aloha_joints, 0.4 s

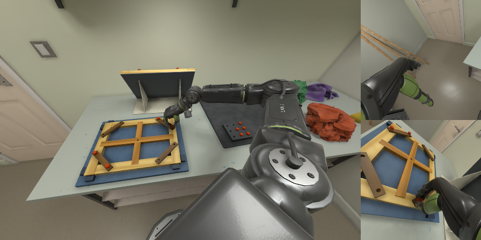R joints 84 73 -98 106 95 -41 -17, 461 -291 62, 0 0 -100, 71 71 0, 6, tips 15 36 124, 23 56 125, 6 59 125, -10 43 56, -22 42 51. L joints 35 114 10 113 99 -100 52, 297 449 421, 0 0 -100, -82 -57 0, 96, tips 15 12 123, 21 -106 124, 4 -106 125, -13 -107 122, -28 -104 102. Torso joints 379. Base. Head -38 45. Camera 83 -50 550, 55 -44 -71, -62 -78 0
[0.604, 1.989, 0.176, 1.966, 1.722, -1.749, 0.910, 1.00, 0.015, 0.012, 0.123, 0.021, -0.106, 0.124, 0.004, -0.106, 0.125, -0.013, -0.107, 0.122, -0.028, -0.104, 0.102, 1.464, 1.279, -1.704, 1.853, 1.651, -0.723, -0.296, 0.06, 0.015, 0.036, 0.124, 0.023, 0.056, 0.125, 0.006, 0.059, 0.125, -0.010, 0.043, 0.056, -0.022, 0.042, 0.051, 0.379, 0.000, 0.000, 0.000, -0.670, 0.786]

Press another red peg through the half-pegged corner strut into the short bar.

[0.597, 1.993, 0.179, 1.965, 1.723, -1.746, 0.910, 1.00, 0.015, 0.012, 0.123, 0.021, -0.106, 0.124, 0.004, -0.106, 0.125, -0.013, -0.107, 0.122, -0.028, -0.104, 0.102, 1.432, 1.275, -1.717, 1.839, 1.645, -0.693, -0.312, 0.00, 0.017, 0.057, 0.116, 0.021, 0.047, 0.122, 0.005, 0.049, 0.120, -0.011, 0.042, 0.056, -0.021, 0.041, 0.052, 0.378, 0.000, 0.000, 0.000, -0.669, 0.786]
